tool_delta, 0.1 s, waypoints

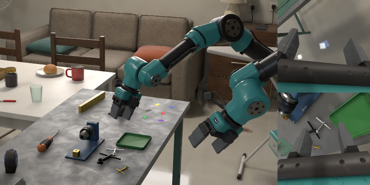R -59 666 1634, -33 94 -9, 73 32 61, 55. L 204 579 1213, -58 79 18, 74 42 52, 94. Camera 789, 1 33 94, 100 -2 0

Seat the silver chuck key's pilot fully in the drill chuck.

R494492507497495516497 L500500500
